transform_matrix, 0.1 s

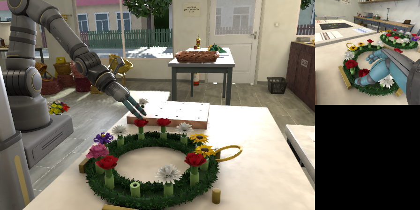R -2 -427 82, 28 -59 -76, -90 -43 0, 61, tips 13 2 105, 18 75 106, 3 75 105. Base. Camera -664 -597 317, 94 16 -31, 16 -99 -3
matrix: 0.324 -0.904 0.280 -0.002 -0.685 -0.428 -0.589 -0.427 0.652 -0.001 -0.758 0.082; gripper: 0.061; thumb: 0.013 0.002 0.105; index: 0.018 0.075 0.106; middle: 0.003 0.075 0.105
base: 0.000 0.000 0.000

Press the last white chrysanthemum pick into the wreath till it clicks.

matrix: 0.313 -0.907 0.280 0.045 -0.682 -0.420 -0.598 -0.417 0.660 -0.004 -0.751 0.110; gripper: 0.070; thumb: 0.013 -0.002 0.105; index: 0.018 0.080 0.106; middle: 0.003 0.080 0.106
